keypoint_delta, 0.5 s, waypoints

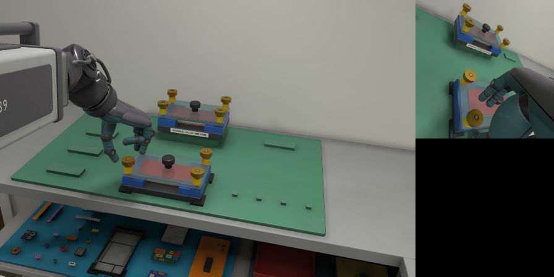R -142 435 738, 0 100 0, 73 0 68, 45, tips 15 18 122, 24 77 123, 6 78 123, -8 31 78, -18 32 70. Base. Camera 536, 3 47 88, 100 -5 0

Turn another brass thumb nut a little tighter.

R500518500509499509488500490t500505500i500491500m500492500r500500499l500501500 B500500500
